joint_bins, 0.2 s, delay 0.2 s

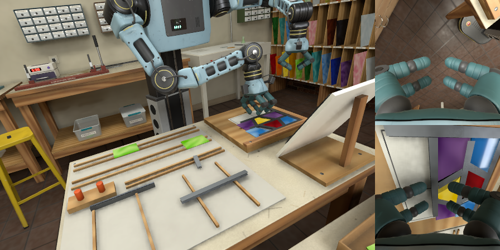R joints 27 -4 -57 86 8 -100 72, 415 55 882, 22 -5 -97, 94 -24 22, 30, tips 19 -23 110, 19 23 110, -19 23 109, -19 -23 109. L joints 107 77 -124 118 -95 73 -109, 397 332 979, 0 0 -100, -86 -51 0, 20, tips 19 18 109, 19 -18 109, -19 -18 109, -19 18 109. Torso joints 796. Base. Camera 818 -554 1211, -74 52 -43, 62 77 -13

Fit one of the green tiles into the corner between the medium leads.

115 154 142 161 140 118 119 122 128 128 128 128 128 128 128 128 128 128 128 128 128 128 128 128 128 128 128 45 128 128 128 128 128 128 128 128 128 128 128 128 128 128 128 128
